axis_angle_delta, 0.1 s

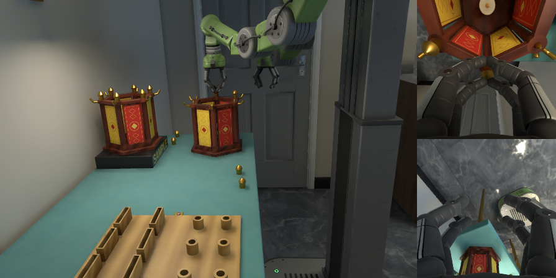R 150 -614 192, 1 0 -100, -90 43 -1, 51, tips 18 -33 147, 18 33 147, -18 32 146, -18 -32 146. L 384 -320 237, 0 -15 -99, 100 -1 0, 0, tips 18 6 147, 18 -7 147, -18 -6 145, -18 10 145. Base. Camera 264 1043 455, 12 -94 -31, -99 -10 -6

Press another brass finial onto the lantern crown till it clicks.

right position: 0.1 -0.1 -0.1; rotation: -0.15 0.99 -0.02 0.1; thumb: 0.0 -0.1 0.0; index: 0.0 0.0 0.0; middle: 0.0 0.0 0.0; ring: 0.0 0.0 0.0
left position: -0.1 0.3 -0.9; rotation: 0.93 0.36 0.03 1.7; thumb: 0.0 -0.5 -0.2; index: 0.0 0.7 -0.3; middle: 0.0 0.6 -0.1; ring: 0.0 -0.6 -0.1
base: 0.0 0.0 0.0
